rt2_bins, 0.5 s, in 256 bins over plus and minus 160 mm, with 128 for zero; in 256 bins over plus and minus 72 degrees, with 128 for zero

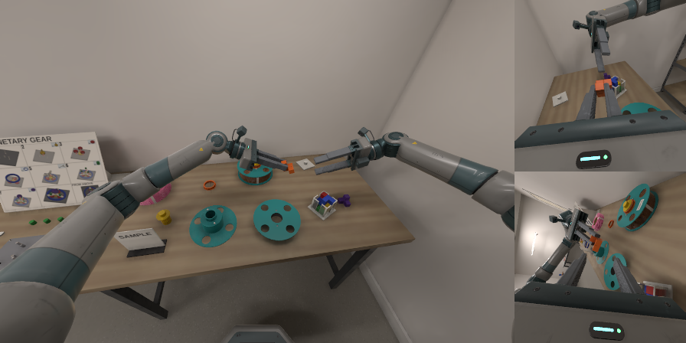R 630 -226 200, -6 94 -33, 27 -30 -92, 66. L 647 -100 192, 0 -93 -38, -100 0 0, 19. Base. Head 0 41. Camera 140 -1 607, 75 0 -66, 0 -100 0

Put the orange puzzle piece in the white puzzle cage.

0 130 155 129 127 140 121 124 128 128 129 128 128 128 229 128 128 128 128 128
